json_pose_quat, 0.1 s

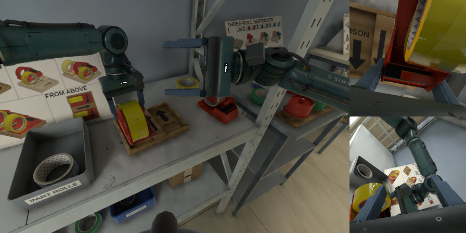R 423 -10 279, 2 100 -1, 40 0 92, 80. L 518 120 100, -8 -4 -100, -49 87 1, 75. Base. Head -3 40. Camera 114 -4 414, 76 -4 -64, -5 -100 0
{"right": {"position": [0.423, -0.010, 0.279], "rotation": [0.140, -0.151, -0.693, -0.691], "gripper": 0.080}, "left": {"position": [0.518, 0.120, 0.100], "rotation": [0.045, 0.251, -0.967, 0.009], "gripper": 0.075}, "base": [0.000, 0.000, 0.000], "head": [-0.051, 0.700]}

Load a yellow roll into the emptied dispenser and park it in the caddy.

{"left": {"position": [0.534, 0.128, 0.093], "rotation": [0.047, 0.253, -0.966, 0.009], "gripper": 0.060}, "head": [-0.049, 0.699]}
